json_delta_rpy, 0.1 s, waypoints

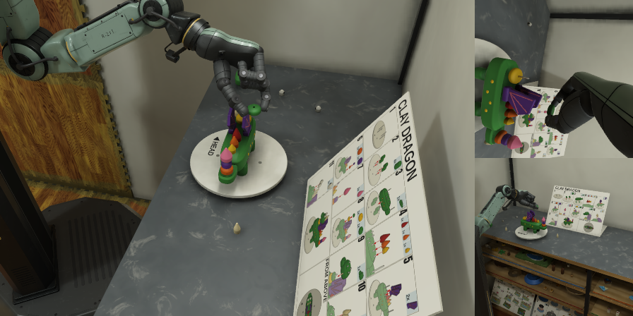R 510 -352 196, 0 -84 -55, 100 1 -1, 11, tips 19 37 149, 20 80 150, 8 54 76, -13 52 68. Base. Camera 251 -992 715, 24 68 -69, 94 -34 -1

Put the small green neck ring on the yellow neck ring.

{"arm": {"position": {"x": 3.2, "y": 9.9, "z": -0.8}, "rotation": {"roll": -0.2, "pitch": 0.1, "yaw": -4.4}, "grip": 0.00, "thumb": {"thumb_x": 0.6, "thumb_y": 7.8, "thumb_z": -2.1}, "index": {"index_x": 0.8, "index_y": -7.5, "index_z": -2.0}, "middle": {"middle_x": 0.0, "middle_y": 0.0, "middle_z": 0.3}, "ring": {"ring_x": 0.0, "ring_y": 0.0, "ring_z": 0.5}}}
